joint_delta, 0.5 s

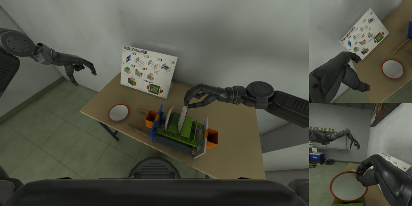R joints 62 80 -71 125 153 -34 -45, 327 -139 284, -20 71 -68, 60 64 48, 0, tips 15 39 123, 24 54 125, 6 55 124, -10 43 56, -21 40 53. L joints 58 66 -35 101 86 -79 -8, 481 342 292, 0 0 -100, -82 57 0, 84, tips 15 3 125, 23 -96 126, 7 -96 125, -10 -40 66, -21 -39 60. Torso joints 305. Base. Head 0 52. Camera 81 0 627, 59 0 -81, 0 -100 0

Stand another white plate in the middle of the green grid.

R451499497485524501427499t502513495i499496498m500495498r500500500l501500500 L500500500500500500500501t500500500i500500500r500500499l501500500 B500500500 E500499
